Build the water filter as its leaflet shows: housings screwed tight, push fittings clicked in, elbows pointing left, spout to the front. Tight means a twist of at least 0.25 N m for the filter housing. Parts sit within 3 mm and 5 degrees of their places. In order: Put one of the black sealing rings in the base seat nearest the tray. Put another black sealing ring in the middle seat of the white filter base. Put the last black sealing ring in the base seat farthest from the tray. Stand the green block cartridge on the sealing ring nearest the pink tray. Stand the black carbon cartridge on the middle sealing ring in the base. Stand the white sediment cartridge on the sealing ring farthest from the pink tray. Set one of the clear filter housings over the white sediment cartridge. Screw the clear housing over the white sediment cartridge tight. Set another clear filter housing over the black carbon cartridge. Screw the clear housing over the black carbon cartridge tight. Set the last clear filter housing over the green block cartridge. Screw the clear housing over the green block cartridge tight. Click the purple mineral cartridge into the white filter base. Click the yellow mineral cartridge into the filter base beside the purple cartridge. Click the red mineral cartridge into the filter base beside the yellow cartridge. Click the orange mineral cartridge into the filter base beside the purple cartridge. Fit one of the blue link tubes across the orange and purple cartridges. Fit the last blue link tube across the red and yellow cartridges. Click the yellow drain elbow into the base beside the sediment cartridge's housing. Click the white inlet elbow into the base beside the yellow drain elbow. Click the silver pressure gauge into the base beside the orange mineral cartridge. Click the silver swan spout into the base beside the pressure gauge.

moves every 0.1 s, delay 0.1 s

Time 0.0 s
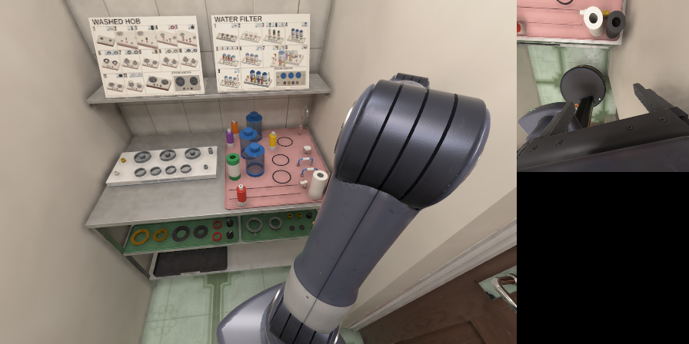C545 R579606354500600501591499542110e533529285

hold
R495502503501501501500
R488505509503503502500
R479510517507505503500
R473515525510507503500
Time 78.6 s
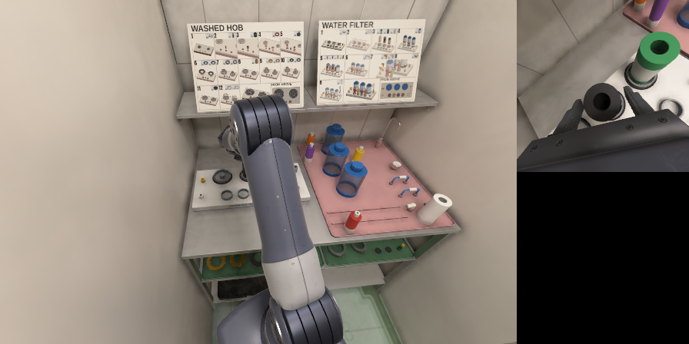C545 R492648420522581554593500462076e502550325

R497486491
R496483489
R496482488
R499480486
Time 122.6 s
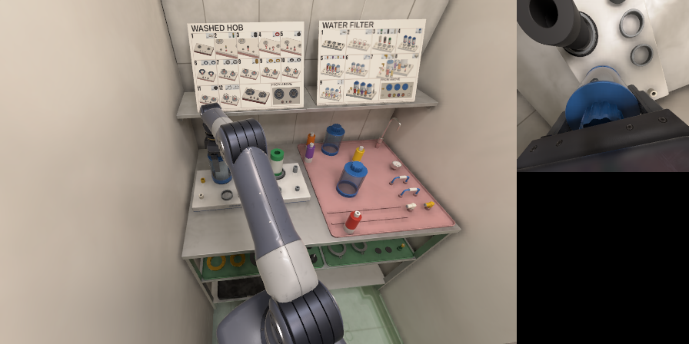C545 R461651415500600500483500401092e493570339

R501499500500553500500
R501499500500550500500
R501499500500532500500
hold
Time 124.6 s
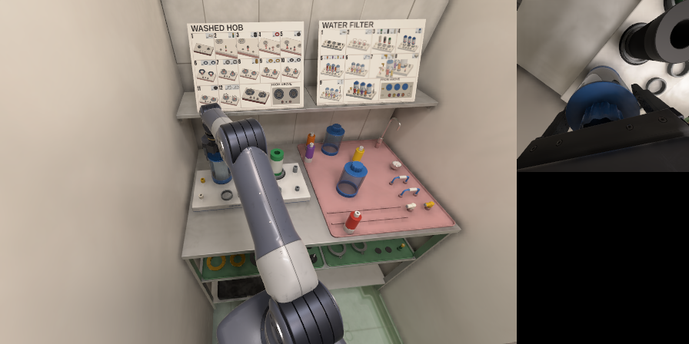C545 R461651415500600501595501468104e493570339

R501499500500446500500
R501499500500446500500
R501499499500446500500
R500499499500447500500
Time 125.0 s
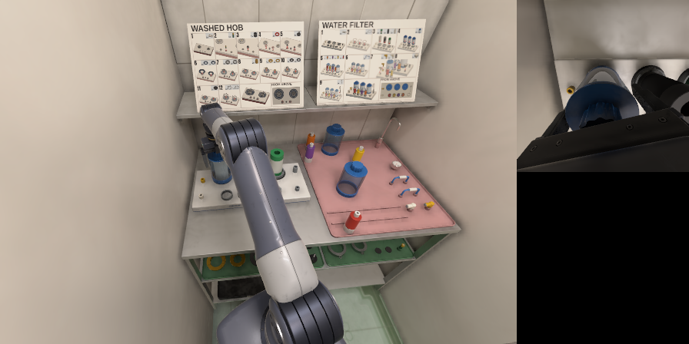C545 R461651415499600501588500547104e493570339

R500499499500446500500
R501500499500446499500
R501500499500447499500
R501499499500447500500
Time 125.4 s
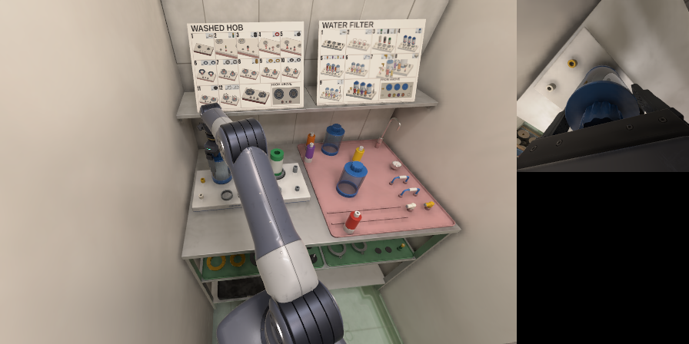C545 R461651415500600501525499597104e493570339

R501499499500446500500
R501499500500446500500
R500499500500447500500
R501499499500446500500
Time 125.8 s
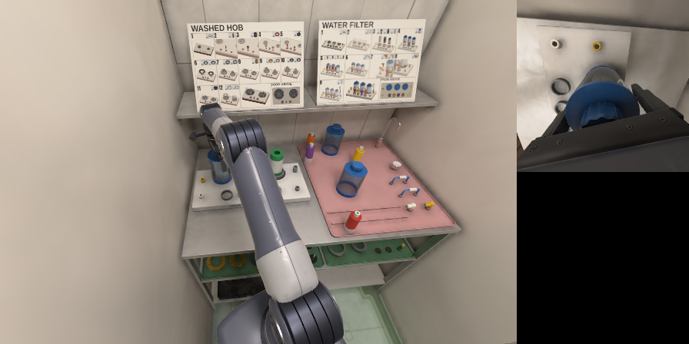C545 R461651415500600501447499585104e493570339

R501499499500446500500
R501499499500446500500
R501499499500446500500
R500499499500450500500
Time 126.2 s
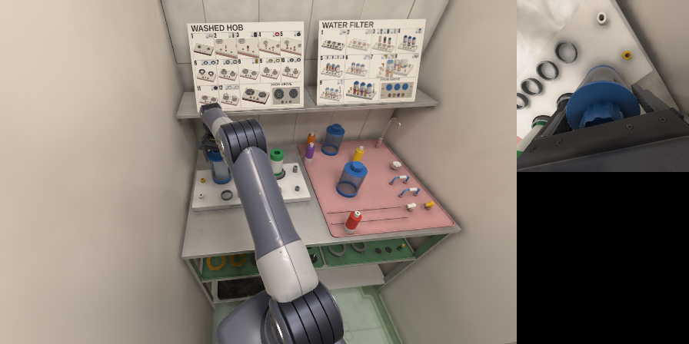C545 R461651415500600501402500519104e493570339

R500499500500469500500
R501500500500489500500
hold
R501499499
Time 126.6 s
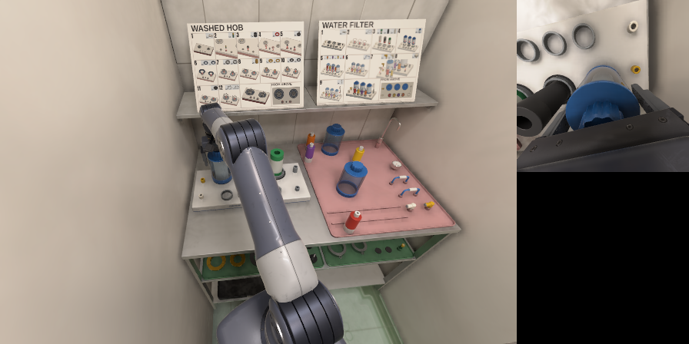C545 R461651415500600501402500480104e493570339

R500499499500502500482
R500499499500507500500
R501499499500515500500
R501499499501531500500
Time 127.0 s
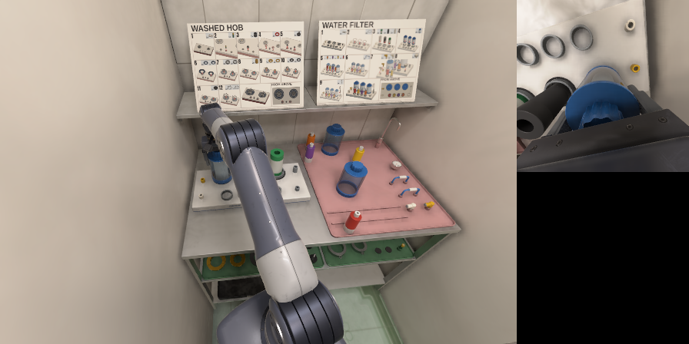C545 R461651415500600500400500492091e493570339

R501499499501546500500
R501499499500552500493
R501499499500552500504
R501499499500552500500
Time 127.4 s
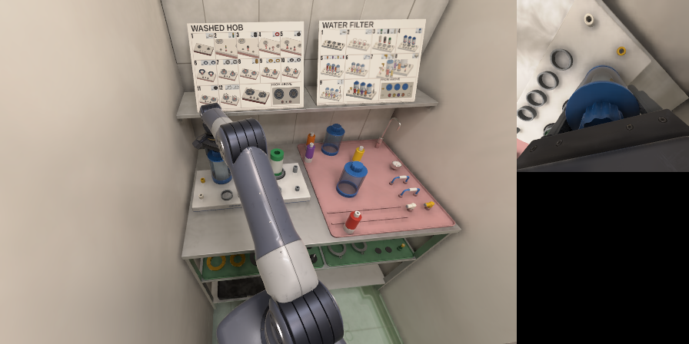C545 R461651415500600501416499554091e493570339

R501499499500552500500
R501499499500552500500
R501499500500553500500
R501499500500553500500
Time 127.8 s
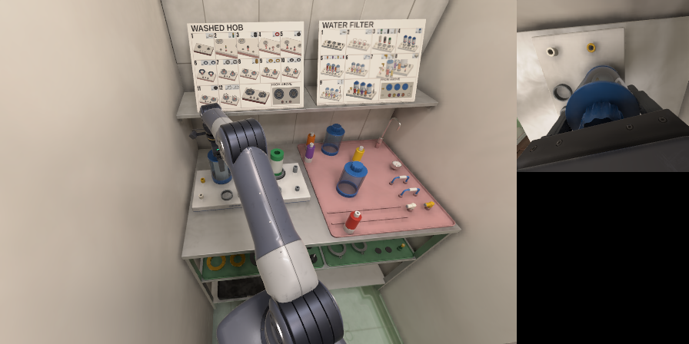C545 R461651415500600501489499599091e493570339

R501499500500553500500
R501499500500553500500
R501499500501552500500
R501499500501553500500
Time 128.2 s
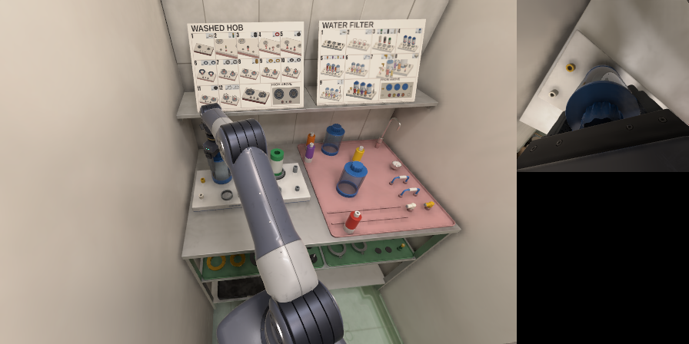C545 R461651415500600500564500577091e493570340

R501499500501553500500
R501499500501553500500
R501499500501552500500
R501499500501553500500
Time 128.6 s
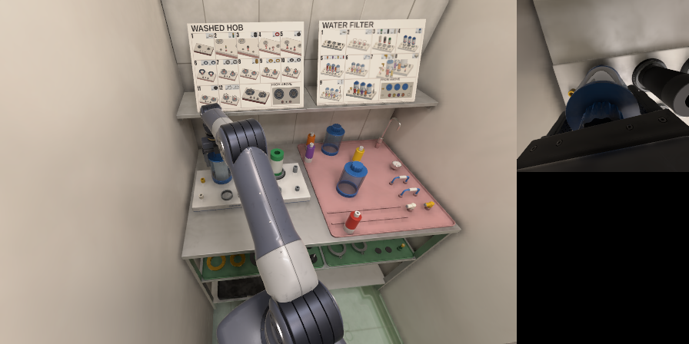C545 R461652415500600500599500517091e493570340

R501499500501553500500
R501499500501552500500
R501499500500553500500
R501499500500552500500
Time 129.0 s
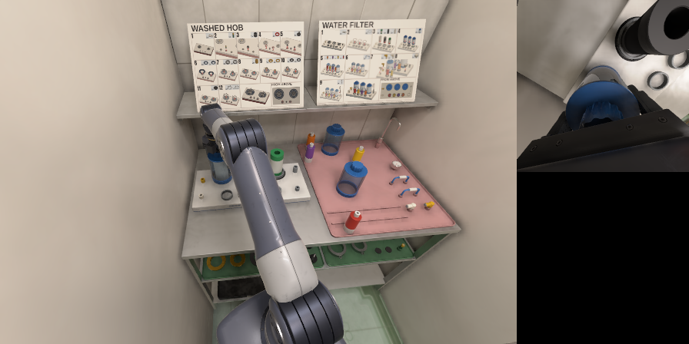C545 R460652415499600501574501433091e493570339

R501499500500552500500
R501499500500553500500
R502499500500552500500
R501499500500553500500
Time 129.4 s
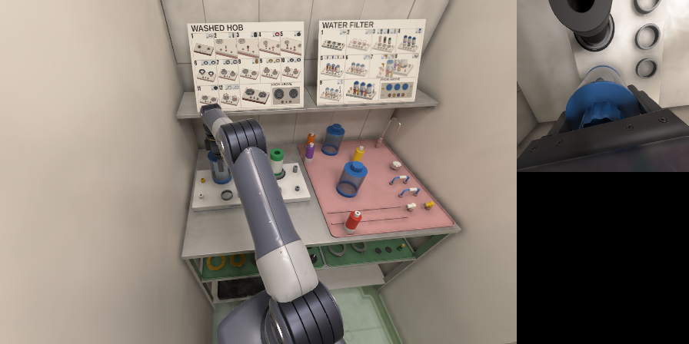C545 R461652415499600501515501401092e493570340

R501499500501552500500
R501499500500534499500
R501499500500516500500
hold
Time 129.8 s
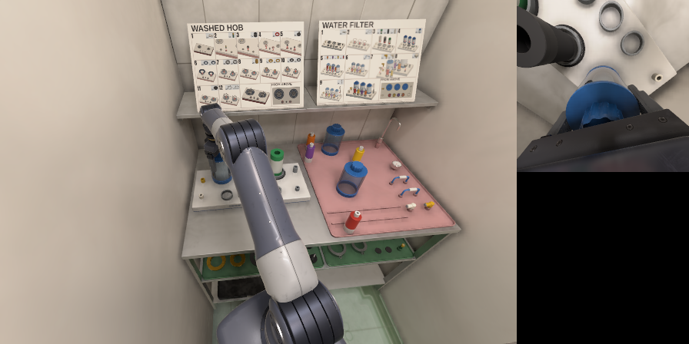C545 R461652415500600500460500408092e493570340

R501499500
R501499500500502500490
R501499500500505500500
R501499500500508500500
R501499500500511500500
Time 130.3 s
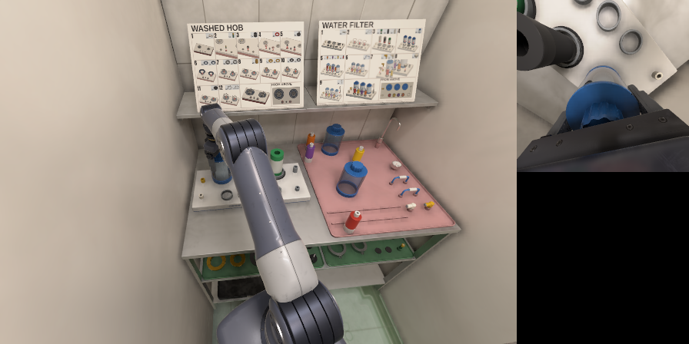C545 R461652415500600501458500409092e493570340

R501499500500511500500
hold
hold
hold
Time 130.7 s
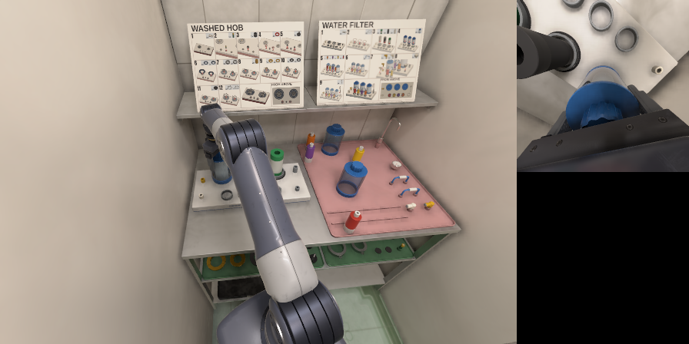C545 R461652415500600501449500414091e493570340

R501499500500503500515
hold
hold
hold
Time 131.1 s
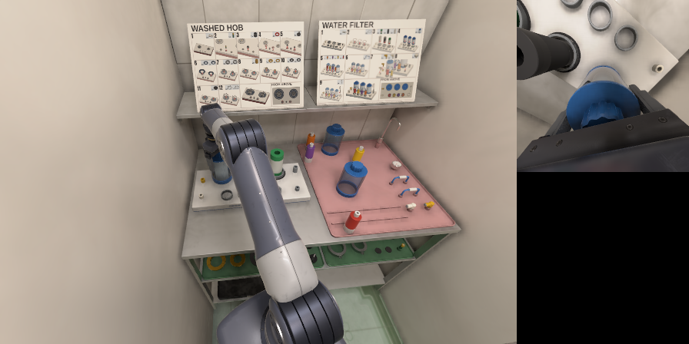C545 R461652415500600501448500415100e493570340

hold
hold
R500499499500491500500
R500499499500475500500
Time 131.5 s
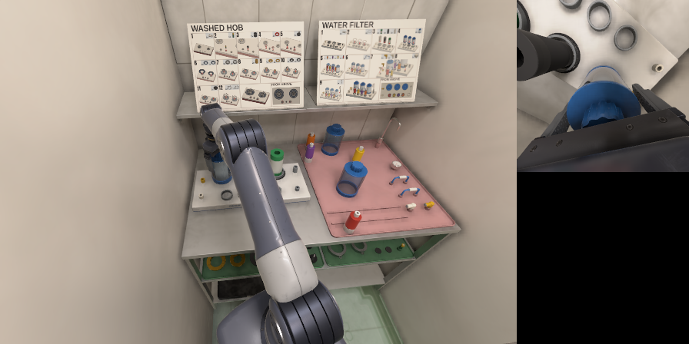C545 R461652415500600500448500414106e493570340

R501499499500462500500
R501499499500456500500
R501499499500455500500
R501500499500454500500
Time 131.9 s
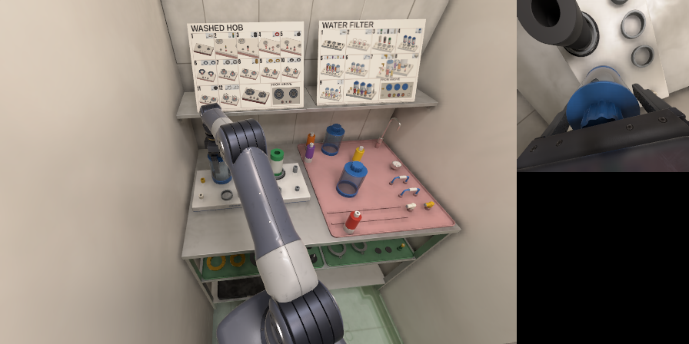C545 R461652415500600501504501400106e492570340

R501500499500453500500
R501499499500453500500
R500499500500454500500
R500499500500453500500
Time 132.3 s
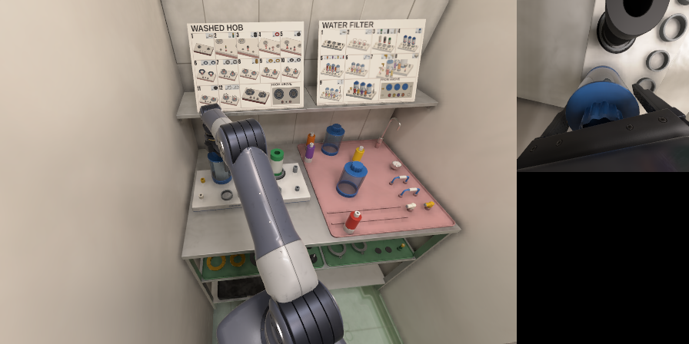C545 R461652415500600501574501433106e492570339

R501499499500453500500
R501499499500453500500
R501499499500464500500
R501499499500483500500
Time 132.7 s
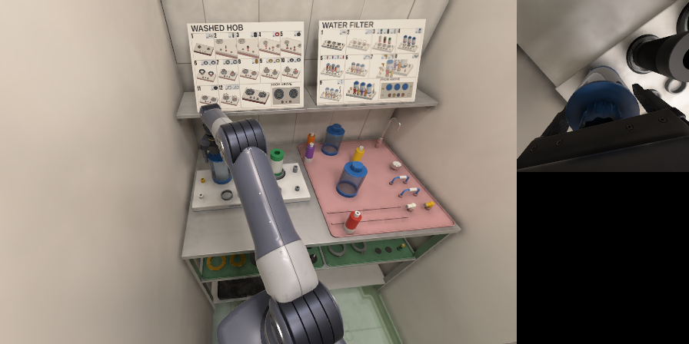C545 R461652415500600501599500488106e492570339

hold
hold
R500493495
R500487491
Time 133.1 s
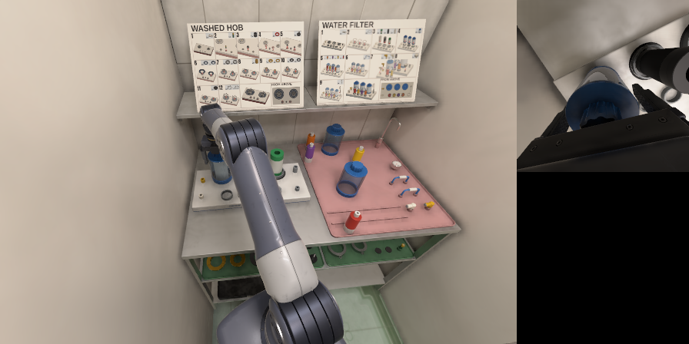C545 R461651414500600501600500496106e493569338

R500483489
R501483489
R501484488
R500484488
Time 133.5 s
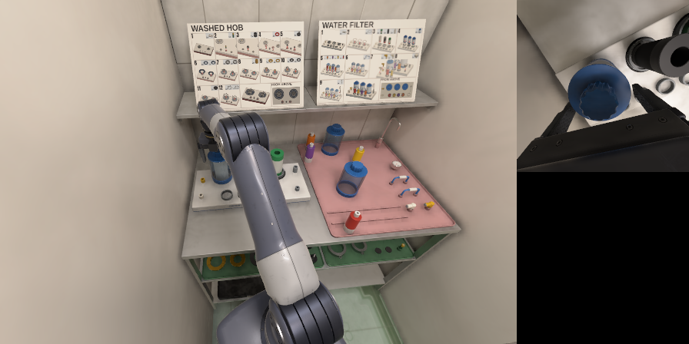C545 R460645410500600501600500496106e493564335

R500483488
R501482488
R503481486
R507479485499499500500
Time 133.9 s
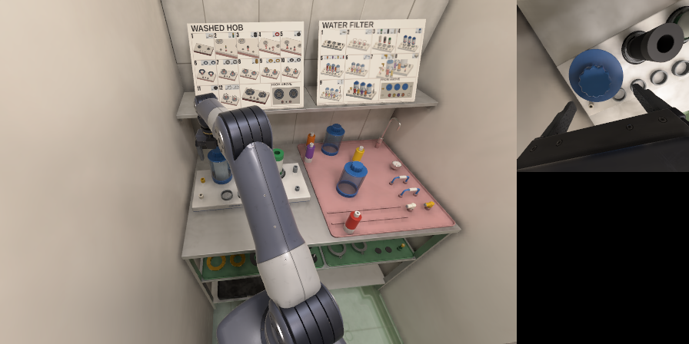C545 R460637405500600501600500496106e494558330

R521480483499498500500
R535483483499497500500
R545488487500496500500
R551493491500495500500
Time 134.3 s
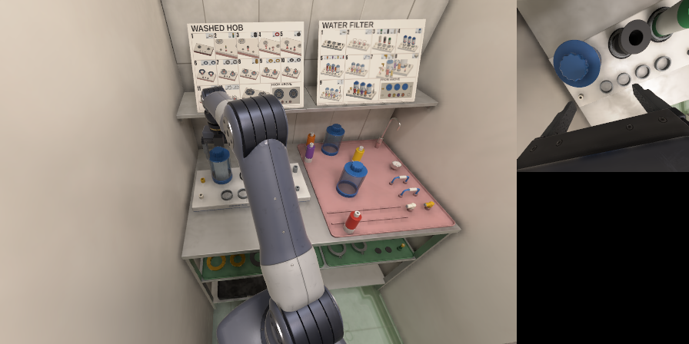C545 R471630398500600501600500499106e500549323

R553495495499495500500
R553497499499496500500
R554499501500496500500
R554499502500495500500
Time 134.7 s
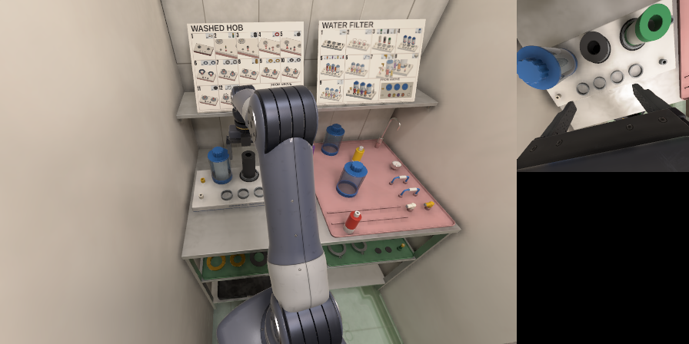C545 R494628397499600500600501506106e510543319

R553499503500495499500
R552499503500496499500
R553500502500496499500
R553500502500496500500
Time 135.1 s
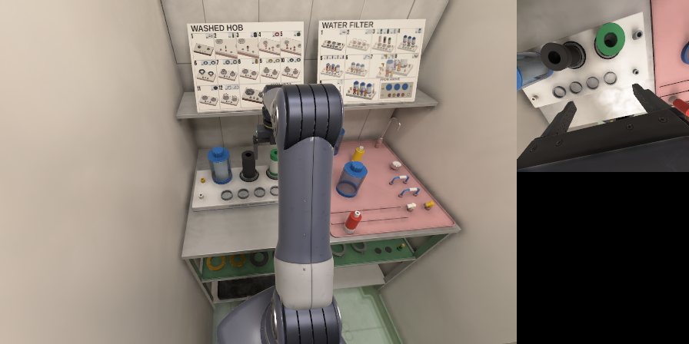C545 R517628398500600500599500513106e520542318

R553500502501495500500
R553500503501495499500
R553500503500496499500
R552501503500496500500
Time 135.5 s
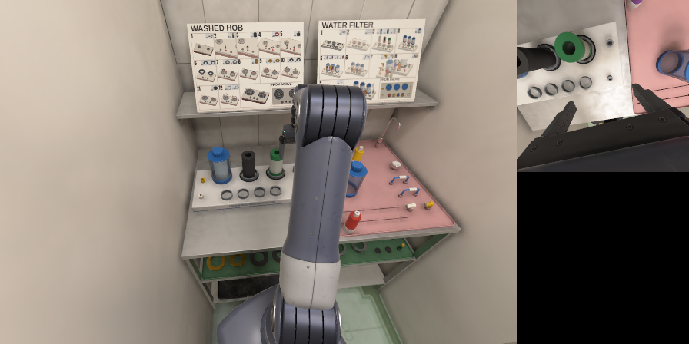C545 R541628399500600501598500521106e529543319

R552501503500496500500
R553501502500496499500
R552501502500495499500
R552501502500495500500
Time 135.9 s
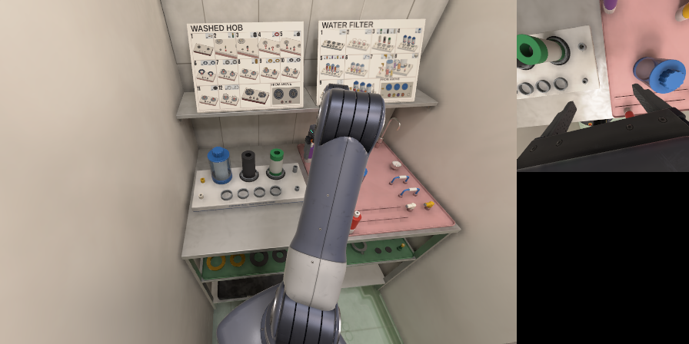C545 R567629400500600501596500528106e541548323

R552502503500496500500
R552504503500496499500
R551507503500496499500
R549510502501496500500
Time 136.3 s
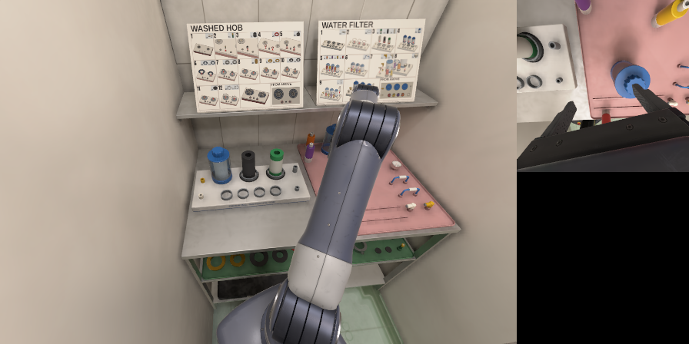C545 R587630402500600500594500534106e549553327

R540514502501496500500
R528516501
R516516500500499499500
R507512499
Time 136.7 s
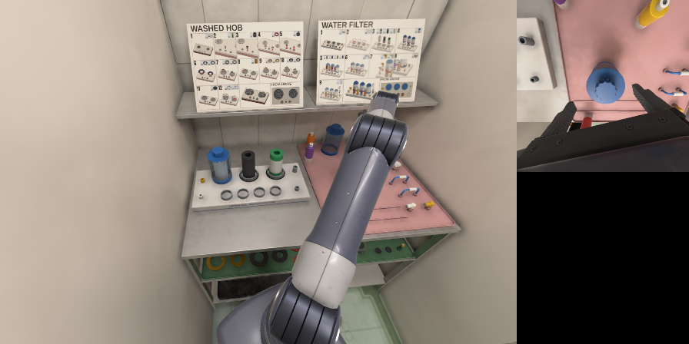C545 R603638402500600501593500538106e560564331

R501506499
hold
hold
R499499500
hold
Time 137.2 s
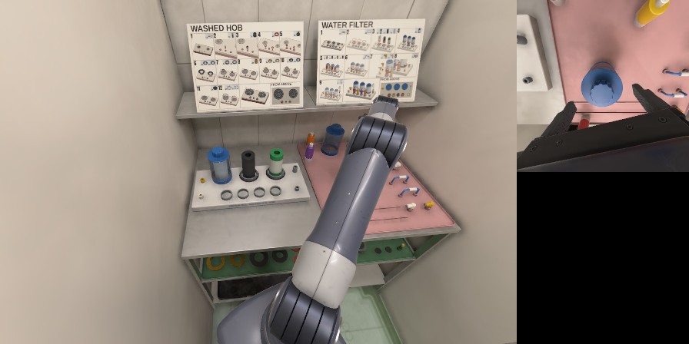C545 R604640402500600501593499538106e560564331

hold
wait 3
R498499499
hold
hold
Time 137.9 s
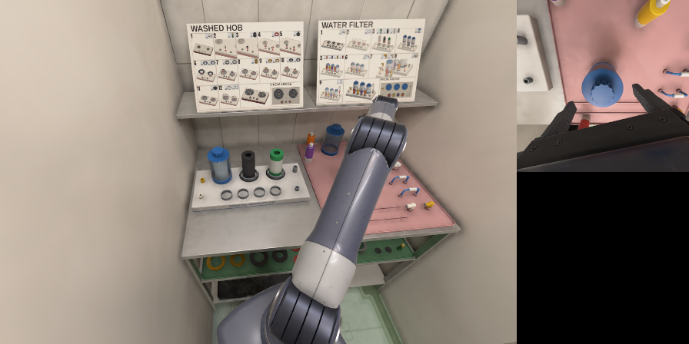C545 R603640402500600501593499538106e560564331

hold
R499509499
R499519499
R499529499
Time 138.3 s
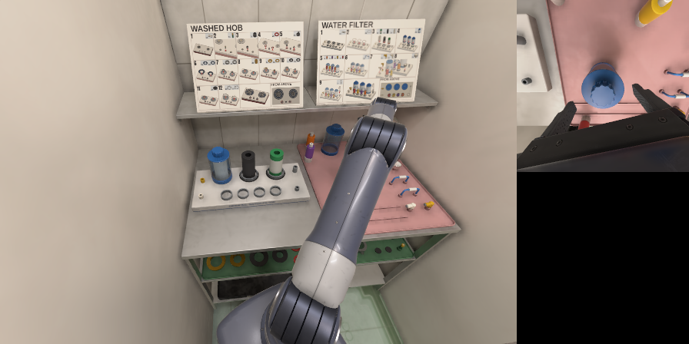C545 R603643402500600501593499538106e560564332

R499534500
R500533500
R500528499
R500520499
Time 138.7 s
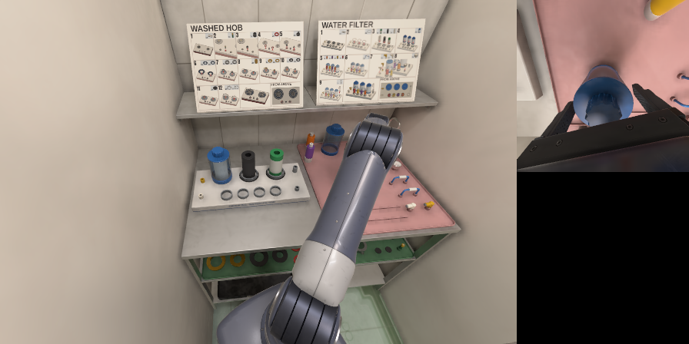C545 R603657403500600500593500538106e562569334

R499513499
R499505499
hold
hold
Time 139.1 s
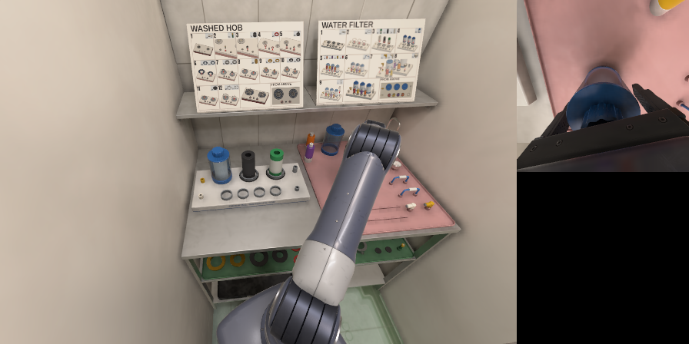C545 R603662403500600501593499538106e562571335

R500499499500499500477
hold
hold
hold
hold
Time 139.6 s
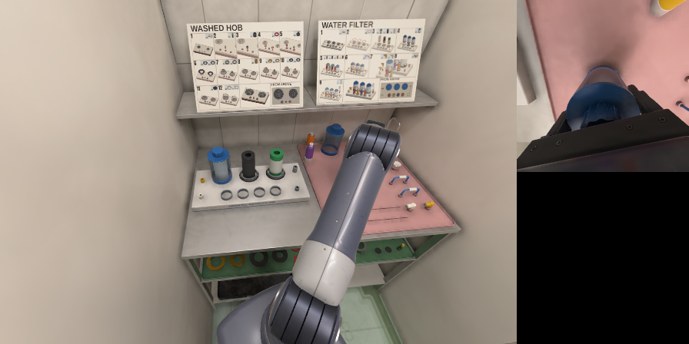C545 R603662403500600500592500539092e563571335

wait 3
R498488499
R496476499
R485465500
R473460500500498500500
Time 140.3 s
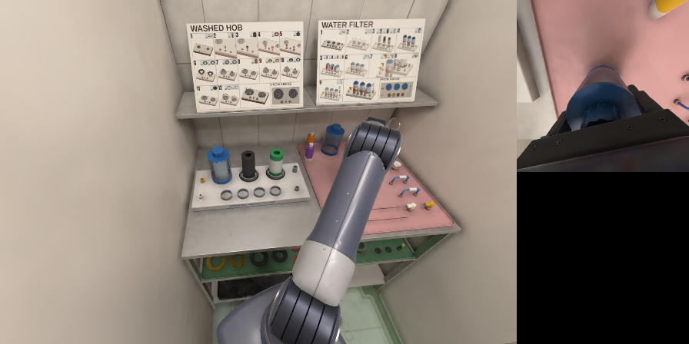C545 R602657402500600500592500539092e562569334

R463461500500497500500
R457465500500497500500
R455468500500497500500
R453469500500497500500
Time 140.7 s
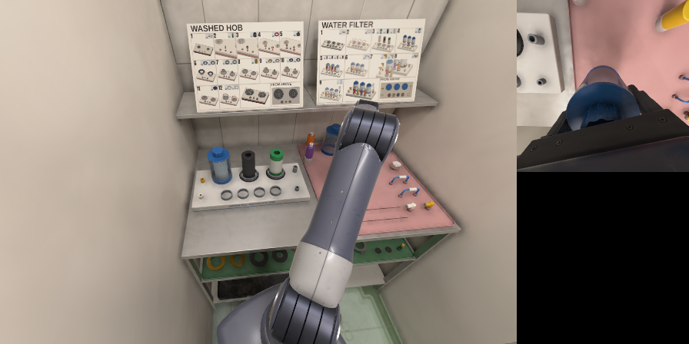C545 R588641403501600501591499542092e552558330

R453470500500497500500
R453470500500496501500
R453471500500496501500
R453472500500497500500
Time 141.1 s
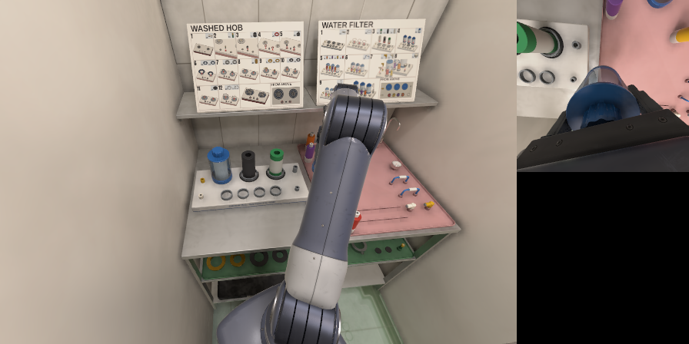C545 R567629404500600501588499547092e541549325

R451473501501497500500
R451476502500496501500
R451479504500496501500
R449481505500497500500
